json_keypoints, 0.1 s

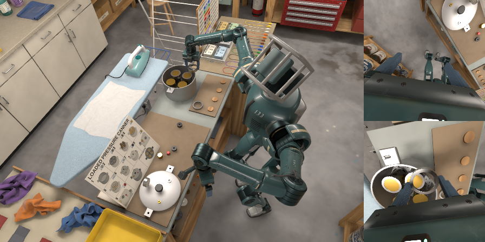R 269 -636 187, -1 0 -100, -85 53 0, 70. L 440 288 423, 0 0 -100, 0 -100 0, 110. Base. Camera 527 724 1409, -5 -61 -79, -97 23 -11
{"right": {"points": [269.6, -635.2, 307.3, 307.0, -659.5, 187.2, 230.6, -611.8, 187.5]}, "left": {"points": [440.5, 288.5, 543.0, 440.0, 223.1, 423.2, 439.9, 353.1, 422.8]}, "base": [0.0, 0.0, 0.000]}

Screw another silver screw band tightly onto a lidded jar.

{"right": {"points": [319.5, -630.0, 311.3, 359.2, -634.2, 191.2, 278.8, -627.2, 191.5]}, "left": {"points": [440.7, 288.8, 542.4, 440.1, 223.3, 422.7, 440.0, 353.3, 422.2]}}
